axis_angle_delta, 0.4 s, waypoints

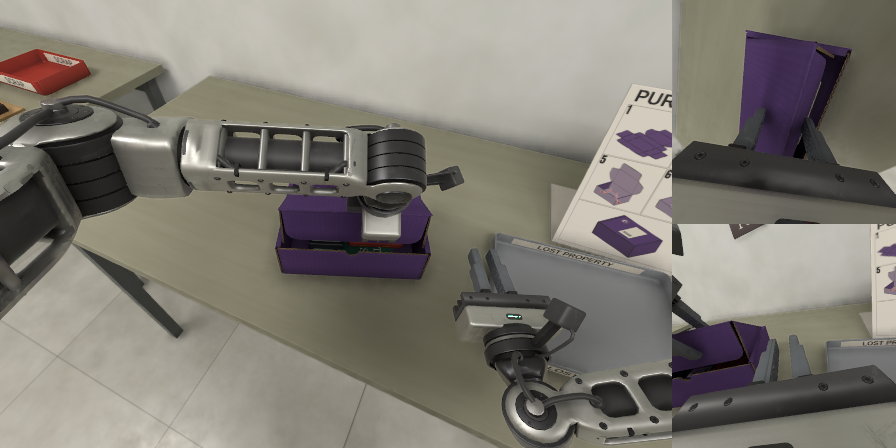R 381 -223 123, 100 -5 -6, -5 -100 0, 16. L 458 -62 134, 47 -2 -88, -88 4 -47, 51. Base. Head 0 50. Camera 117 0 516, 65 0 -76, 0 -100 0

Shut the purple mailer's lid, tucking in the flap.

right position: 0.1 0.0 0.0; rotation: 0.14 -0.41 -0.90 0.1
left position: -0.9 0.1 -1.5; rotation: 0.30 -0.90 -0.32 0.2; gripper: 7.0
base: 0.0 0.0 0.0
